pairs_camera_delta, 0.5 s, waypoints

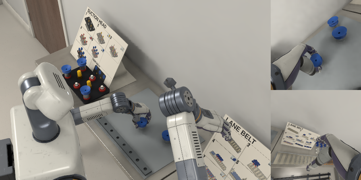R 207 138 1171, 3 71 70, 96 -22 18, 96, tips 15 -12 123, 21 106 124, 4 106 125, -13 107 122, -28 104 102. L 30 156 1845, 3 71 70, -81 43 -40, 40, tips 15 -18 125, 24 -73 126, 6 -73 125, -10 -40 61, -21 -40 55. Base. Camera 1445, -3 -71 -70

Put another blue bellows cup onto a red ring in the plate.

R: thumb thumb_x=+0 thumb_y=+0 thumb_z=+0 | L: position x=-57 y=-84 z=+7 rotation rx=-0.3 ry=-10.2 rz=-9.6 grip=-15 thumb thumb_x=+1 thumb_y=-17 thumb_z=-3 index index_x=-1 index_y=+9 index_z=-2 middle middle_x=+0 middle_y=+8 middle_z=-2 ring ring_x=+0 ring_y=+0 ring_z=-4 little little_x=+0 little_y=-1 little_z=-3 | base forward=+0 left=+0 turn_left=+0.0
